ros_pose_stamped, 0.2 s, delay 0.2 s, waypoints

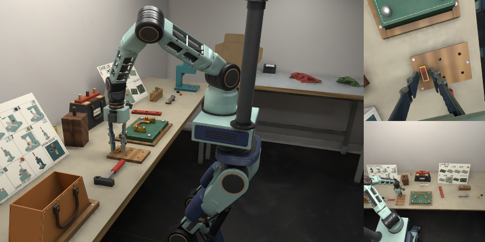R 451 90 39, 0 0 -100, -100 -4 0, 35. Base. Camera -178 1207 638, 27 -90 -35, -95 -30 4
pose: {position: {x: 0.4512, y: 0.0903, z: 0.0388}, orientation: {x: 0.723, y: -0.691, z: -0.001, w: 0.000}}
gripper: {position: 0.0345}
base: {forward: 0.0000, left: 0.0000, turn_left: 0.000}

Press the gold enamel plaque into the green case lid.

pose: {position: {x: 0.4507, y: 0.0892, z: 0.0358}, orientation: {x: 0.723, y: -0.691, z: -0.003, w: 0.002}}
gripper: {position: 0.0000}
base: {forward: 0.0002, left: 0.0000, turn_left: 0.000}
